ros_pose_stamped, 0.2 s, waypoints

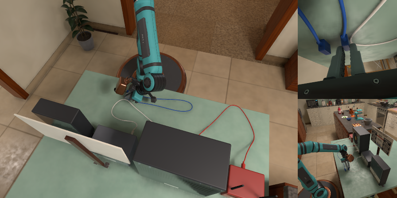R 450 30 30, 7 -67 -74, 99 11 0, 11. Camera 903 339 881, -47 -20 -86, -31 95 -4
pose: {position: {x: 0.4502, y: 0.0304, z: 0.0297}, orientation: {x: 0.624, y: 0.694, z: -0.242, w: 0.268}}
gripper: {position: 0.0113}

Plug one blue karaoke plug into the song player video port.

pose: {position: {x: 0.4517, y: 0.0308, z: 0.0298}, orientation: {x: 0.619, y: 0.699, z: -0.255, w: 0.254}}
gripper: {position: 0.0088}
